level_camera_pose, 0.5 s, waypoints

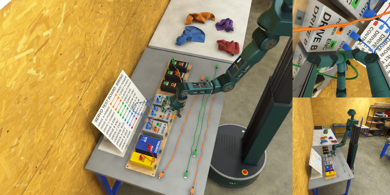R 48 1434 1059, -67 71 22, -67 -71 23, 7, tips 0 -3 145, 14 8 151, -14 8 151. Base. Camera 1556, -4 78 62, 100 5 0
R512858515433571522433429523007t500500500i500500500m500500500 B500500500

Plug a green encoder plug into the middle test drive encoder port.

R512861515433570523433429523001i482490489m518490489
